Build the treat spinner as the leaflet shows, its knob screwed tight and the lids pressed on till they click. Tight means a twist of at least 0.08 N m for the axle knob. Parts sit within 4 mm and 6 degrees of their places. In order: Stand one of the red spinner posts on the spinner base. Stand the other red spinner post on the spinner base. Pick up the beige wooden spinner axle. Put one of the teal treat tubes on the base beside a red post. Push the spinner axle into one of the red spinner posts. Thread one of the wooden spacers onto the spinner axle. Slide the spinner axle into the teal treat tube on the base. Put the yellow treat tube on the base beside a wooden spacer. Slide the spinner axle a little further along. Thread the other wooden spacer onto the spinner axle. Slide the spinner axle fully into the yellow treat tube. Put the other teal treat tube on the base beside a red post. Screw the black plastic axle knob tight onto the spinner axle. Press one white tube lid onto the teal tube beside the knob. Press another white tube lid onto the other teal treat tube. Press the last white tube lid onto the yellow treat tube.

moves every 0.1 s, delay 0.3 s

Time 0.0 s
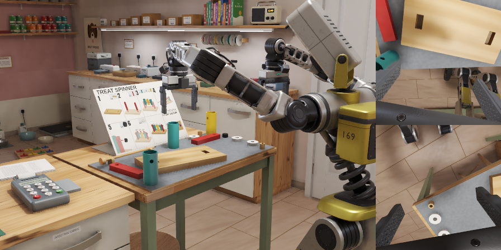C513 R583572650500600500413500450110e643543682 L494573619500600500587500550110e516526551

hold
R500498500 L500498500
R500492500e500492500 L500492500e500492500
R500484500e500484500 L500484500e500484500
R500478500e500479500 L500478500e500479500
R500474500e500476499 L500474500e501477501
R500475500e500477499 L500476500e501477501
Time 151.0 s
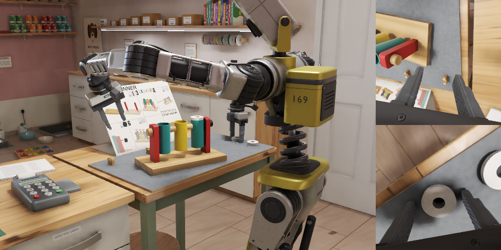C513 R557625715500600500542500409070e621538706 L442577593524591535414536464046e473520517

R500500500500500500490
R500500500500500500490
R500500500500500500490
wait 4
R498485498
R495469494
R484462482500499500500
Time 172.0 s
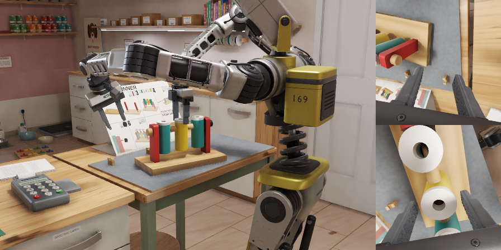C513 R495587638500600500550500414066e551491657 L442577593524591535414536464046e473520517

R517483543493502505500
R520490553492502506500
R521495555492502506500
R520498554491502505500
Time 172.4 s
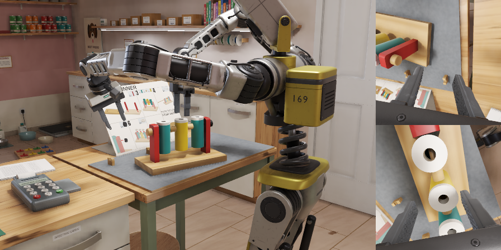C513 R497579642498600496550498413066e557487663 L442577592524591535414536464046e473520517

R520500554491502505500e543526547
R520501554492502505500e546540550
R521502555492502505500e547548545
R521502555492502505500e543550535
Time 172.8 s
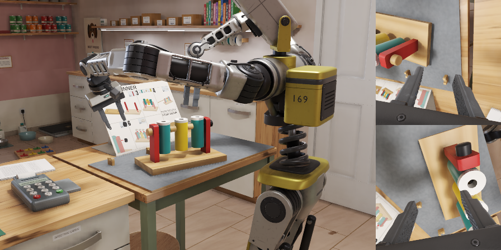C513 R505576665489598483547491412066e575489682 L442577593524591535414536464046e473520517

R520503553492502505500e535545524
R516503542493502504500e524532514
R511502529495501503500e513518507
R505500514e505508503
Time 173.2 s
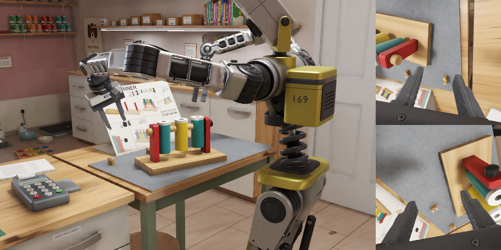C513 R514576689481594472546483413066e594508701 L442577593524591535414536464046e473520517

R501500504
hold
hold
hold
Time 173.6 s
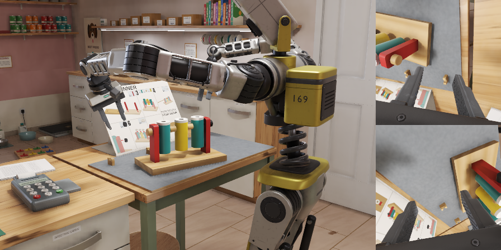C513 R519577702476591465546478414066e601518705 L442577593524591535414536464046e473519517

hold
hold
hold
hold
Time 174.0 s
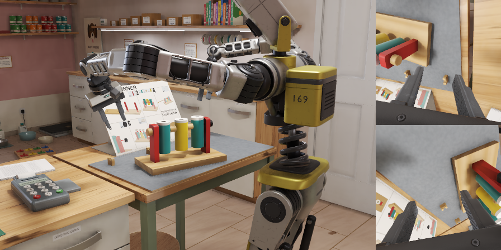C513 R519577703476591465546479414066e601518705 L442577593524591535414536464046e473520517

hold
hold
hold
hold
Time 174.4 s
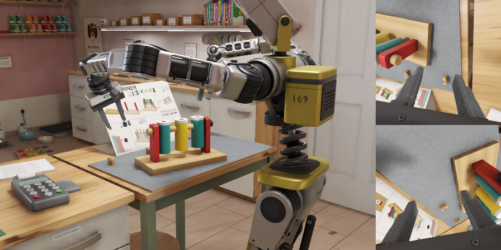C513 R519577702476591465546479414066e601518705 L442577593524591535414536464046e473520517

done
